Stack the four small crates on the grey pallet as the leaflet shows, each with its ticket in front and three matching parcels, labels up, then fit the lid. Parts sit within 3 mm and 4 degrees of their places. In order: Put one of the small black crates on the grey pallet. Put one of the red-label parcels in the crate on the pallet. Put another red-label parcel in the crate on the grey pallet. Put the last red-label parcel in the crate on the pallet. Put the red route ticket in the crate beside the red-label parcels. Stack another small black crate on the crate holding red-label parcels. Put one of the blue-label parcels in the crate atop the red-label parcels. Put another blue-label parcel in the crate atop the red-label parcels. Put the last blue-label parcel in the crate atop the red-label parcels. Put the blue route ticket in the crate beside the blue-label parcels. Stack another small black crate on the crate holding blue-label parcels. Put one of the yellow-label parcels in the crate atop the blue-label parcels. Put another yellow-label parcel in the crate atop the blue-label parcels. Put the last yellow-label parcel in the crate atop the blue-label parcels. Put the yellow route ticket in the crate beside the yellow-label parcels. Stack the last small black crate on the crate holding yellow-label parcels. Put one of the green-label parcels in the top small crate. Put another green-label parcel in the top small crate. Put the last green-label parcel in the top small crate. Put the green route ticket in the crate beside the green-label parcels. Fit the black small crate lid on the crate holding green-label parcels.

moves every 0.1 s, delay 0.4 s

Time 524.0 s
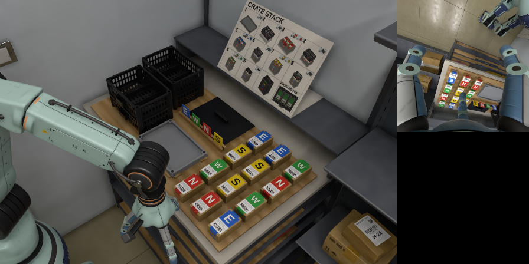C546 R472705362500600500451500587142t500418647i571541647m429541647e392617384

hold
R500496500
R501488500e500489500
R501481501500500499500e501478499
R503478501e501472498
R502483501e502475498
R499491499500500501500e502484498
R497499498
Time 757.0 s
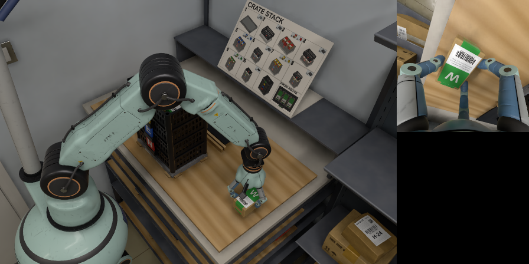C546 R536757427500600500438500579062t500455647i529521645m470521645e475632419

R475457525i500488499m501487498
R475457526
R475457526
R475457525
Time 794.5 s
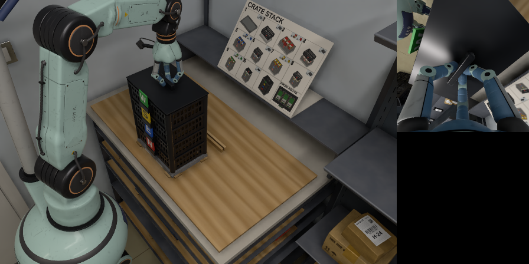C546 R472692494497600496574505567008t500481647i504505645m490505644e426608427

Rt500511495i496491496m500496499
Rt500502499i499498499m500499500
Rt500498500i502501500m498501500
R500500500t500496500i504502500m497502500
R500495499t500493500i511505501m492504501
R499487499501500500500t500479499i530514500m479512502
R496475497t500471500i538518500m471517502
R493465494t500465500i539520500m466520502
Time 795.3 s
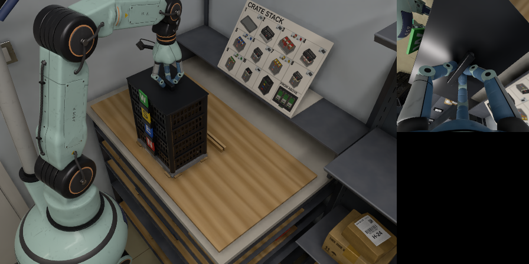C546 R472692494497600496574504567011t500479647i504506645m489506644e426608427

R488459490i528515500m473516500
R483458486t500488500
R480464483m492505499
R479472482
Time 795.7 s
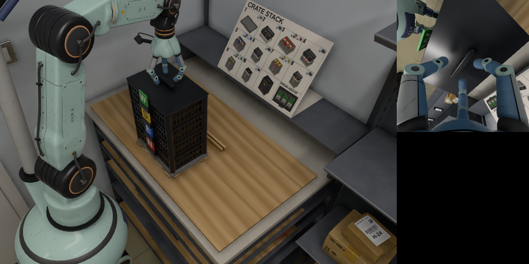C546 R471685493497600497574504567064t500455647i533520646m468518647e425607425

R482482486
R488490490
R495496496
hold
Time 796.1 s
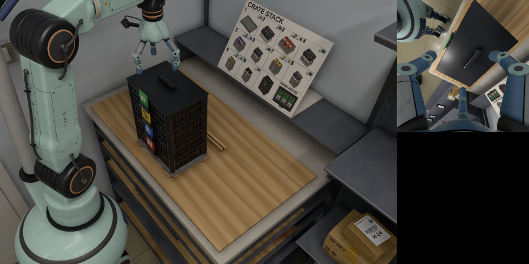C546 R464668487498600498574503567108t500437647i554531646m446531646e419604416

hold
R500501500
hold
hold
